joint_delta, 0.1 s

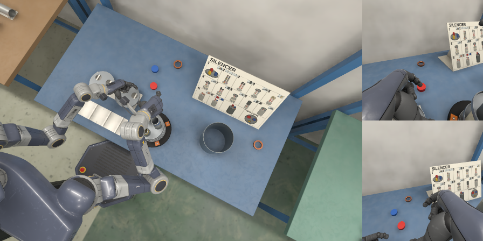R joints 51 49 -52 120 35 -93 73, 511 -199 308, 30 49 -82, 85 -53 0, 51, tips 15 2 125, 15 92 125, 6 44 74, -10 40 66, -22 39 60. L joints -35 19 15 96 13 -65 28, 511 -70 152, 1 -61 -79, -100 5 -5, 52, tips 14 -1 124, 15 -92 126, 7 -43 74, -10 -41 66, -21 -39 60. Torso joints 589. Base. Camera 331 -448 1260, 16 8 -98, 47 -88 1

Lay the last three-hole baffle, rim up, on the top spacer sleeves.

R461505484496461488538501t500500500i500500500m500500500r500500500l500500500 L522503505488533495458499t500500500i500500500m500500500r500500500l500500500
